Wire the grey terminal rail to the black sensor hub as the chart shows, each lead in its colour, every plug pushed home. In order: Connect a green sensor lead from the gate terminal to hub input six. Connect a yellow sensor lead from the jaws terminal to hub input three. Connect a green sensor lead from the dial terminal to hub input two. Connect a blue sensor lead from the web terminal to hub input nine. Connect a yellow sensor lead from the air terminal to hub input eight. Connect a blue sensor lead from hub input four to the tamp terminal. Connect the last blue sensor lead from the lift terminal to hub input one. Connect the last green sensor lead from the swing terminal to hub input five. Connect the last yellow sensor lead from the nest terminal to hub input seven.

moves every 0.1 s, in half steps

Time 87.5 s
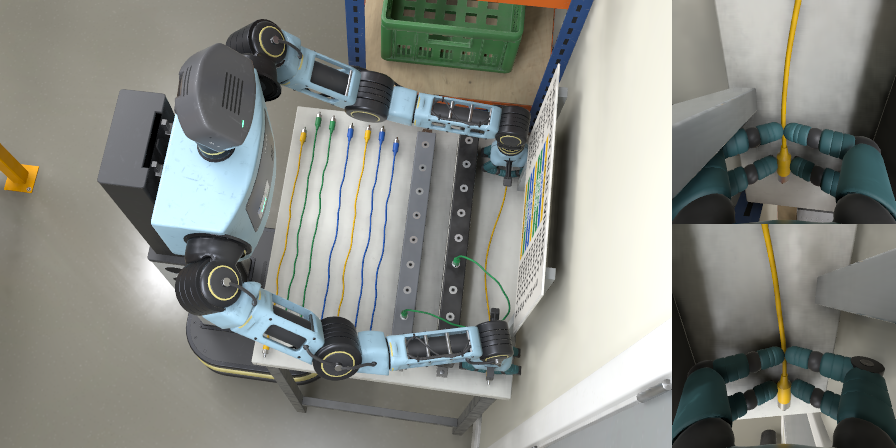C570 R561960334509600499599490486000t519493608i519509609m481514609r481486608e480893330 L578960446509600498402510515000t519507608i519492609m481487609r481513607e499897462

Rt500511490i500482483m500481483r500518486 Lt500487487i500521478m500522479r500479482
Rt499514487i500478477m500477478r500521481 Lt500487488i500521478m500522479r500480482
Rt500513489i500480480m500479480r500519483 Li500519480
R497500500i500482482 L496502501i500518482m500520481r500481484
R496492501500500497500t500512490 L494494502499500498500
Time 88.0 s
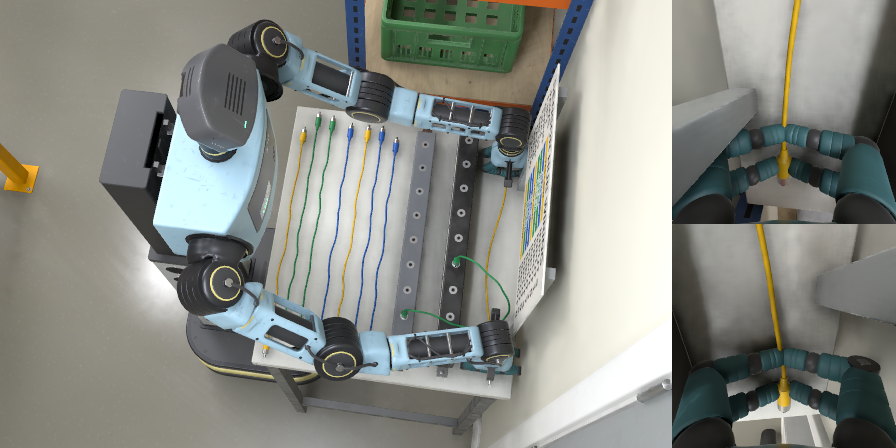C570 R561960333509600498599491486000t519495606i519505607m481511607r481489606e480894330 L579960446509600499402509515000t519505606i519496606m481489607r481511606e499897462

R496482501499500496500 L494484499499500496500
R494472502500500493500 L494474499498500494500
R494470502500500493500 L493470500500500493500
R494472502 L494472502m500521480
R496482501500500497500 L496480501499500496500
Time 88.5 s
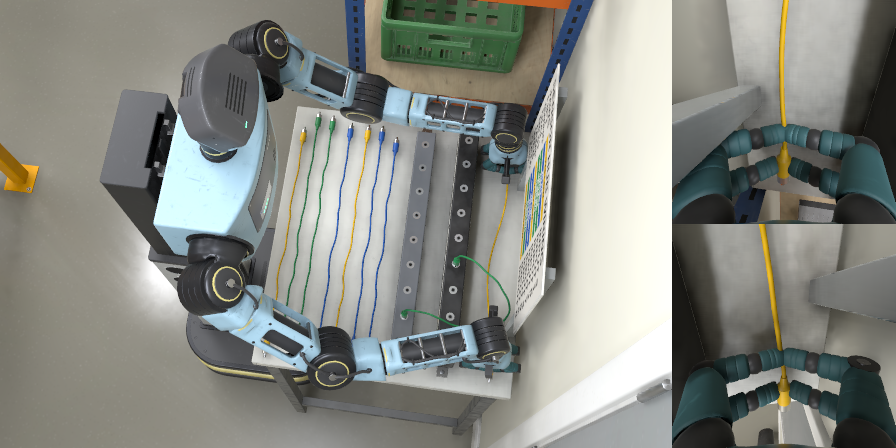C570 R561955334514599498598486486000t519495606i519505607m481511607r481489606e477896326 L578955446514599498402514515000t519505606i519496606m481489608r481511606e495901464

R498490501
hold
hold
hold
hold
hold
